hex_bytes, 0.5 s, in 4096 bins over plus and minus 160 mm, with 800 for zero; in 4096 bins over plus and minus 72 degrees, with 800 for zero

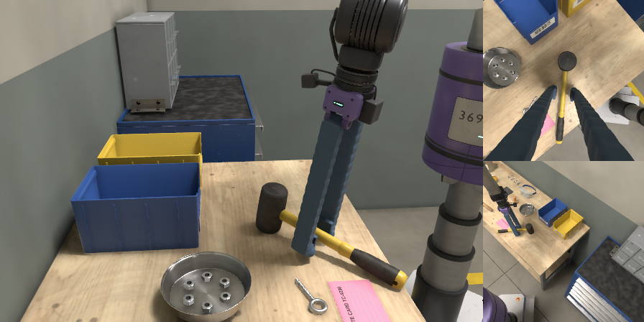R 146 458 641, -11 99 9, 65 0 76, 50. Camera 494, 0 42 91, 100 0 0

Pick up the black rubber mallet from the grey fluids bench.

7F88057FC7FC800801FFD
